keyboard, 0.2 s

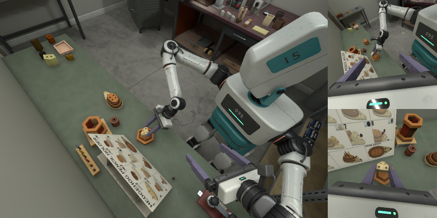R -41 825 376, -60 77 -23, -36 1 93, 42. L 185 523 162, -31 60 74, 95 10 31, 128. Base. Camera 1789, 6 84 54, 100 -7 0

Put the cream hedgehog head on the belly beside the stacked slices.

R> a33 r9 w34 e6 x10
